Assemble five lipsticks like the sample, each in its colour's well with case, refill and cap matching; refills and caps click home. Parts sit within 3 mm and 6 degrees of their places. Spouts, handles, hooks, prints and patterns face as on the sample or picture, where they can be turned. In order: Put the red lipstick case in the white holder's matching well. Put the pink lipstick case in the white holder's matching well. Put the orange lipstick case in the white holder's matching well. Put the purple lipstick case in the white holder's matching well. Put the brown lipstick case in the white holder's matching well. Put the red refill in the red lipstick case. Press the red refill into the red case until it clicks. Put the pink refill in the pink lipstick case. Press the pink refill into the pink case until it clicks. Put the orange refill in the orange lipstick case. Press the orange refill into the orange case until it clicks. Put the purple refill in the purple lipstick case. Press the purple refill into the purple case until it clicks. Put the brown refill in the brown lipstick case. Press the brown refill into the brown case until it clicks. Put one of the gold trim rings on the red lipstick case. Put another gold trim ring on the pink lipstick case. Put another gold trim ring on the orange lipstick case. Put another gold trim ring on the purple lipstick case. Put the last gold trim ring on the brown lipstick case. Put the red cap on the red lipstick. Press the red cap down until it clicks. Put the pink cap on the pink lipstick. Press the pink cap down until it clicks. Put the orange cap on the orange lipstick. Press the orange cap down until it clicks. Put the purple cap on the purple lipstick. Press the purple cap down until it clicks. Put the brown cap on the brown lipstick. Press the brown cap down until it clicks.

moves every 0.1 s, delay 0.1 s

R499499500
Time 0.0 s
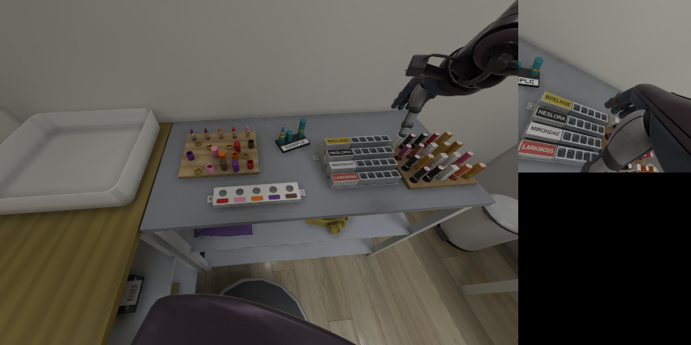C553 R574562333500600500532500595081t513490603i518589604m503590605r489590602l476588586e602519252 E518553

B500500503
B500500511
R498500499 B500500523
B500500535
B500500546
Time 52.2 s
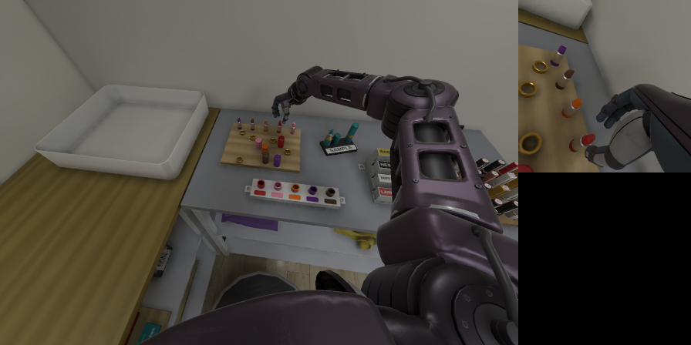C555 R519612393500600500447500585031t513518604i520561606m505561605r492534555l482533550e566552319 E486554

hold
R499503499t500501500i500499500m500499500
R499509499t500506499i500496499m500497499l500500499
R499516499t500502500i500498500m500498500l500499500
R500520499t500504500i500498500m500498500
R500519499t500498500i500501500m500501500
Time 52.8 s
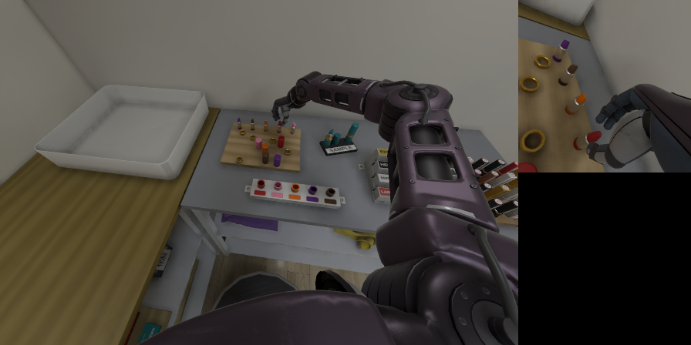C555 R519616393500600500447500585025t513521604i520559605m505559605r492534555l482533550e566554319 E486554

R499514498t500499500i501500500m500499500
R499506499i500501500m501500500
R499502499m500499500
hold
hold
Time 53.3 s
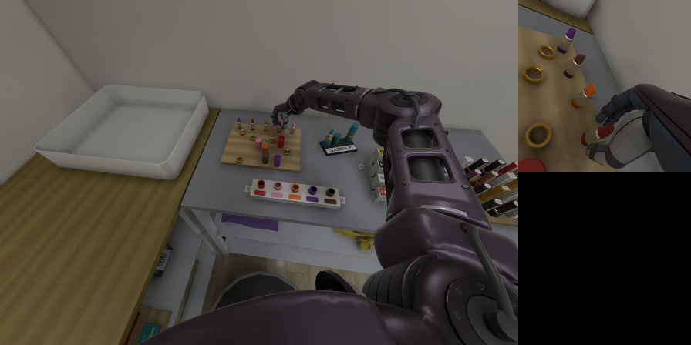C555 R519621393500600500447500585026t513520604i520559605m505558605r492534555l482532550e565557319 E486554

Ri500499500
Rt500504500i500495500m500495500
hold
Ri500495500m500495500
Rt500503500i500495500m500495500
Rt500503500i500495500m500495500
Ri500495500m500495500
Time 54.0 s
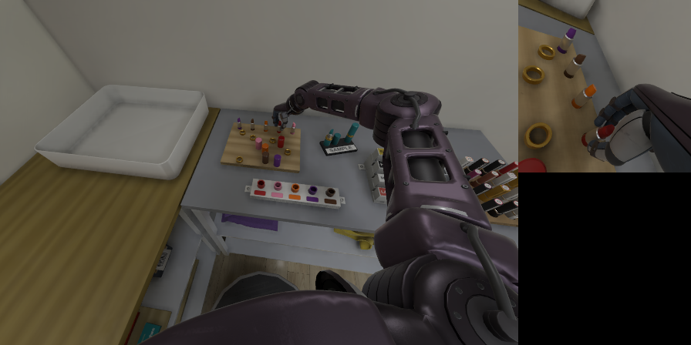C555 R519621393500600500447500585016t513524604i520553605m505552605r492534555l482532550e565557319 E486554

Rt500503500i500495500m500495500
Rt500501500i500499500m500499500
Rt500507498i499498498m500498498l500501499
Rt501513496i499495498m500496497r500500497l501500498
Rt501515495i499493497m500494497l501500498
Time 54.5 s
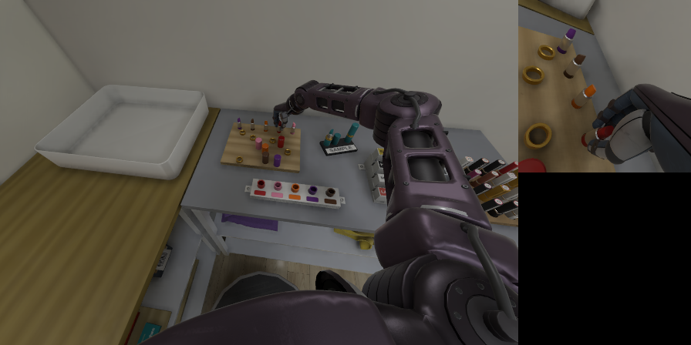C555 R519621393500600500447500585011t513525604i520549605m505548605r492534555l482533550e565557319 E486554

Rl501500498
R499496498i498492497m499493497r500500498l501500498
R499490498r500500498
R499481496r500500498l500500498
R497471490500499500500e511481497
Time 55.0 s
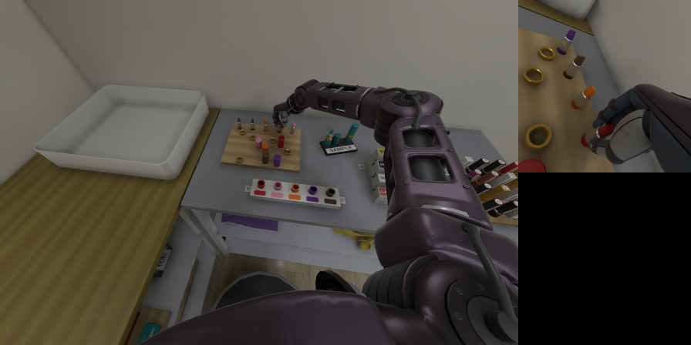C555 R519620393500600500447500585009t513527604i520549605m505548605r492534551l483533547e565556319 E486554

R493467478500497500500r500500498l500500498e517475492
R489468464500494500500
R487475453500493500500
R485482448500492500500r500501498l500501499
R484490445499491500500
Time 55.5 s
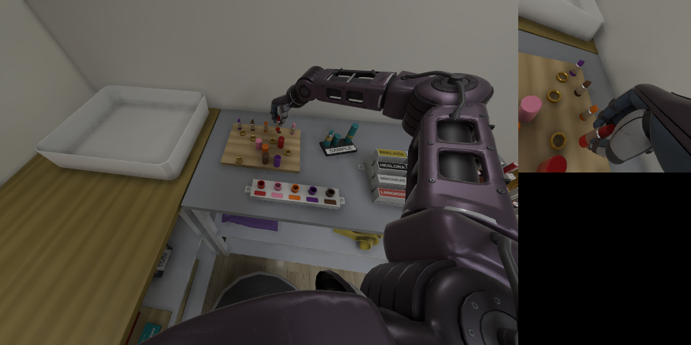C555 R516607381500600501442499581009t513527604i519549605m505548605r492534549l482533544e574547315 E486554

R483496445499491500500
R483499445499491500500e515496489
R483502445500491500500e512497491
R483505444500491500500r499501499l500501499
R484509445499492500500
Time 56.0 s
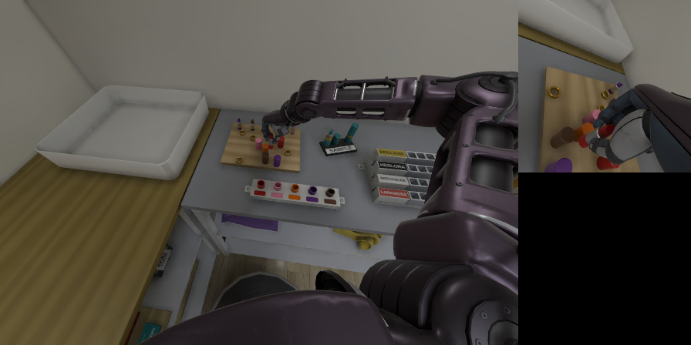C555 R508604355500600501431499572009t513527604i519549605m505548605r492534548l482534544e583544309 E486554

R485512448499492500500
R486514454499493500500
R489515465499494500500
R493513479
R496510490
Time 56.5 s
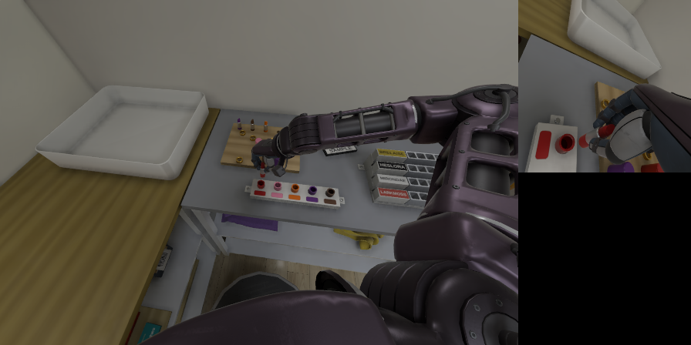C555 R501610332500600500422500563009t513527604i519549605m505548605r491535547l482535543e584549309 E486554

hold
hold
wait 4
R499500500
hold
hold
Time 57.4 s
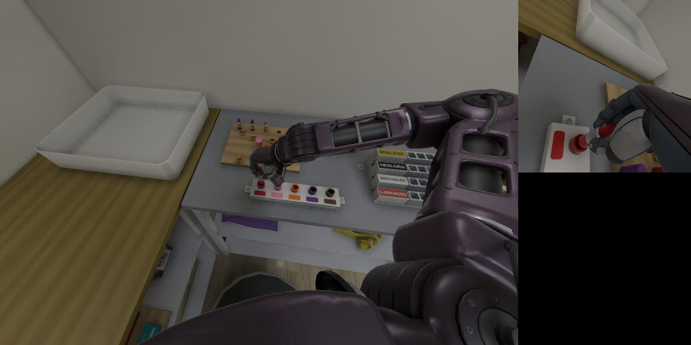C555 R500613329500600500422500562009t513527604i519549605m505548605r491535547l482535543e583550309 E486554

hold
R500501499501500500500
hold
R499502499501500501500
R499504499
R499506499
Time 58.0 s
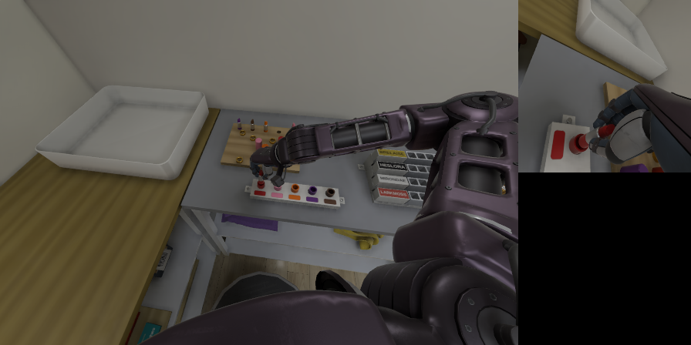C555 R500614329499600501422499562009t513527604i519549605m505548605r491535547l482535543e584551309 E486554

R499506499
R499506499
R499506499
R499506499
R499506499
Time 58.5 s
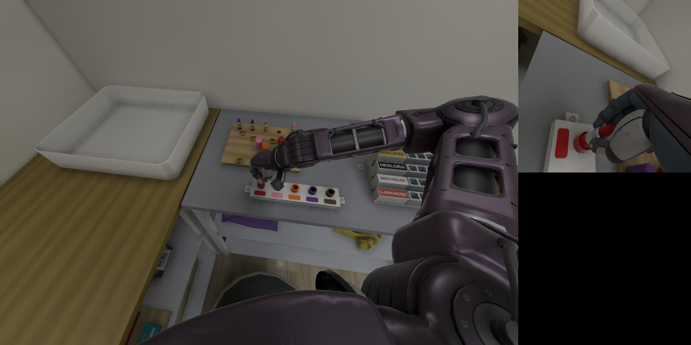C555 R500617329499600501422499562009t513527604i519549605m505548605r491535547l482535543e583553309 E486554

R500506499
R500506500
hold
hold
R499501499t501511497i499494498m500495498r500501500
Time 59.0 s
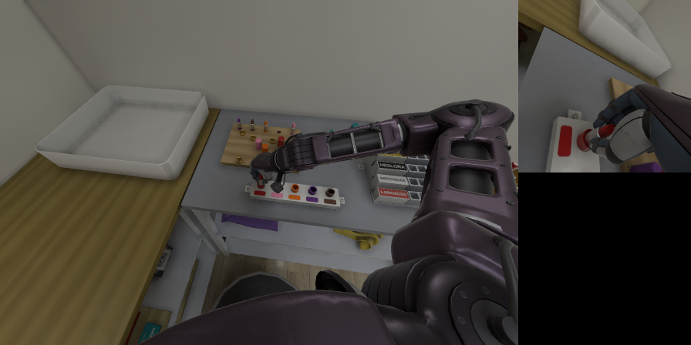C555 R500619329499600501422498562009t513527604i519549605m505548605r491535547l482535543e583555309 E486554

Rt500505499i500497499m500498499
Rt500499500i500501500m500501500r500499500
Rt500498500i500503500m500503500r500499500
hold
hold
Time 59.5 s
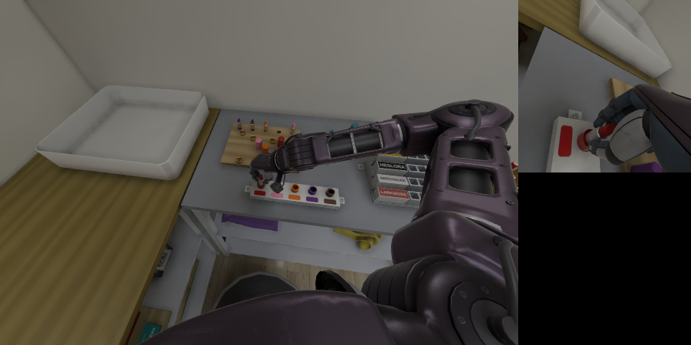C555 R500619329499600501422498562013t513525604i520551605m505550605r491535547l482535543e583555309 E486554

hold
R499496499500500499500t500501500i500502500m500503500r500499503l500498502e500494501
R499493499l500499504e500491501
R499491499t500500501r500499506l500499503
R499492500499500499500
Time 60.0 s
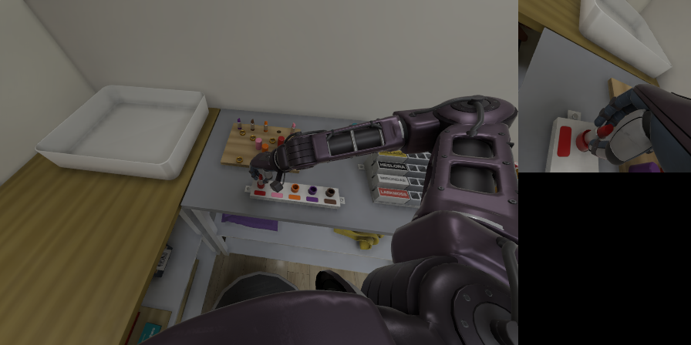C555 R500618329500600501422499562015t513525604i520553605m505553605r492534550l482533545e583553310 E486554

R499494500l501500501
Rm501501500r500500502l501500501
Rl500500501
Rr500500502l500500501
Rl500500501
Rt500507499i500496500m500496500l501500503
R500500499
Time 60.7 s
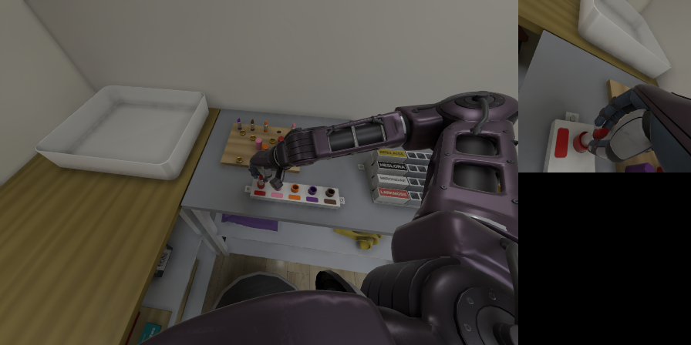C555 R500616329500600500422500562017t513525605i520554605m506554605r492533555l482533548e583551310 E486554

Ri500496500m500496500
Rt500501500i500497500m500496500
Rt500502500i500499500m500499500
Rt501508498i500497499m499498499r500501499l500500499
Rt501509497i500498499r500500498l500500498
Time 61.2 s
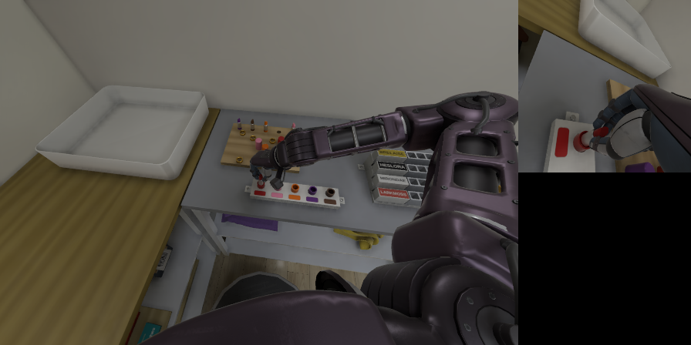C555 R500616329500600500422500562009t512529605i520550605m506550605r492533556l482533550e583551310 E486554

R500502500t501509497i499496499m500496499r500500497
R500505500m500495498l500500498
R500508500i499495499l500500498
R501511500500500500500t500507498i499496499r500501498
R501512500
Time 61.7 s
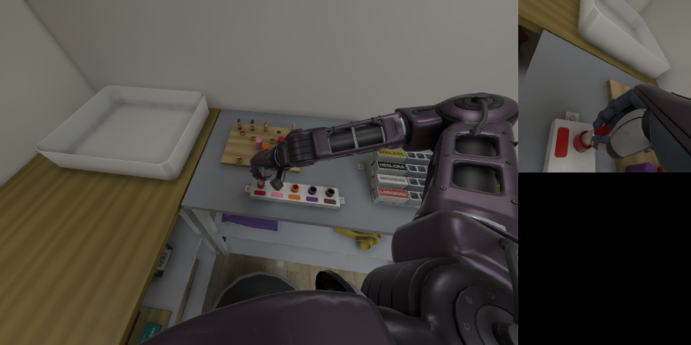C555 R500617330500600500422499562006t513531604i520549605m505550605r492534553l482533547e583552310 E486554

R501513500
hold
hold
R501507500
R500502500
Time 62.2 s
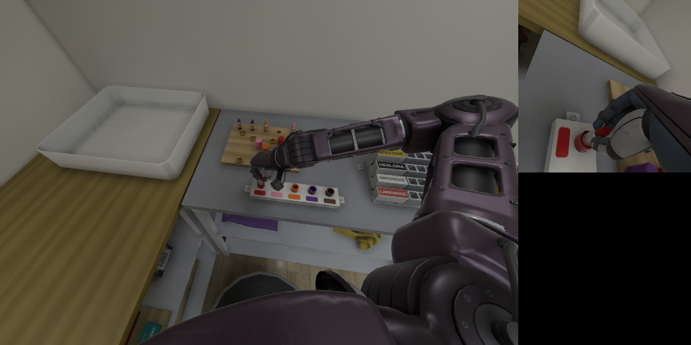C555 R500617330499600501421498562007t512529604i520549605m505550605r492534551l482533547e583553310 E486554

R500502500
hold
hold
R499500500500500500500
hold
hold
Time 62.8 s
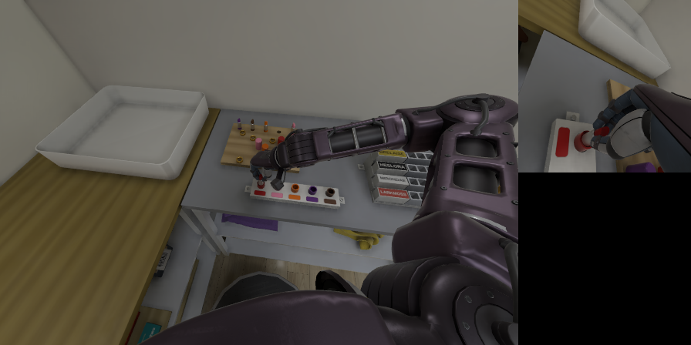C555 R500617329499600500422499562007t512530604i519549605m505550605r492534551l482533547e583552310 E486554

Rt501509497
Rt501510497i500496499m500495498
Rt501508498i500497499m500496499
Rt500502500i500499500m500499500
Rt500498500i499502500m500501500
Rt500496500i500504500m500504500
Rt500494500i500506500m500506500
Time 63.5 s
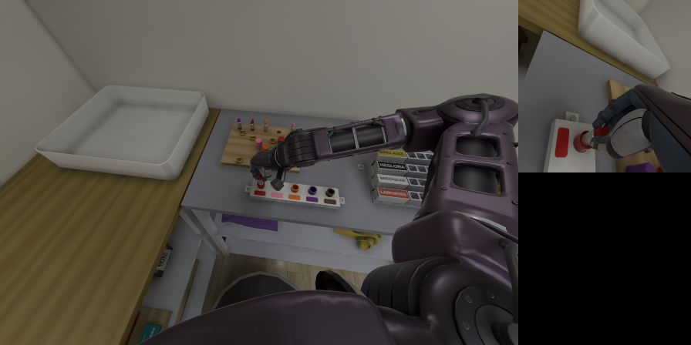C555 R500617329499600500422499562008t512529605i520549605m505550605r492534551l482533547e583552309 E486554

Rt500490500i500510500m500510500r500500502l500500501
Rt501492500i500507500m500505500r500499502
Rt501496500r500499502l500500502
Rr500500502
Rr500500502
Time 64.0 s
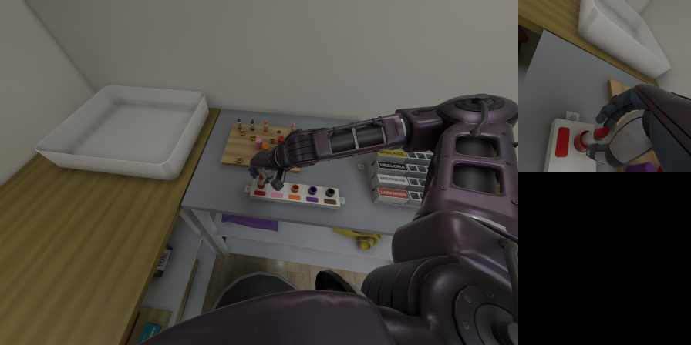C555 R500617329499600500422499562027t513519605i520559605m505559605r492534554l482533548e583552309 E486554

R499498499i500499500l500500501
R500492500r500500501
R502486504500501499500
R509481517500503499500l501500501
R516480531500505500500
R522483544500507500500
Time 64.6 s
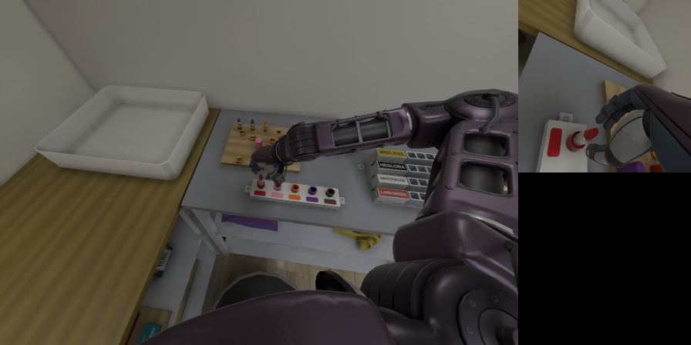C555 R502612332500600500423500563026t513520605i520558605m505559605r492534555l482533549e584549309 E486554

R525488550500508500500
R527493554500509500500
R527497553501509500500e498495501
R527499554501509500500
R527501554501509500500
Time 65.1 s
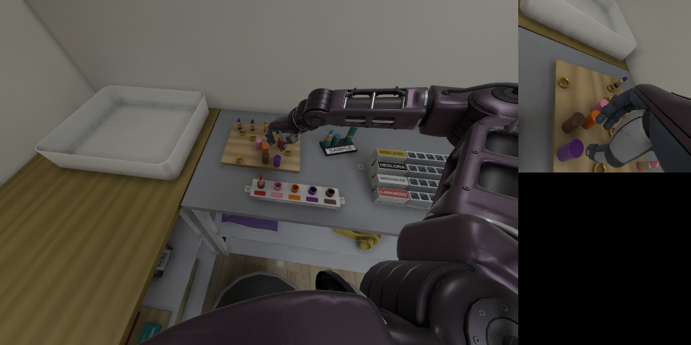C555 R514607356500600500432500573026t513520605i520558605m505559605r492534555l482533550e586546306 E486554

R527503554500509499500
R527505552500509499500
R525507549501508500500
R522509543501507500500
R514509530501505500500
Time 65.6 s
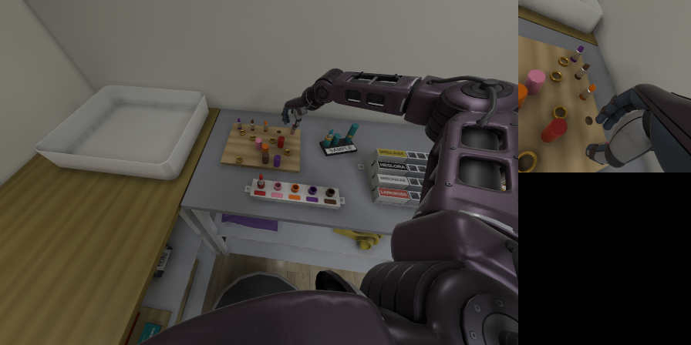C555 R528609382500600499443500582026t513520605i520558605m505559605r492534555l482533550e580548311 E486554

R508508517501503499500
R502505506
hold
hold
hold
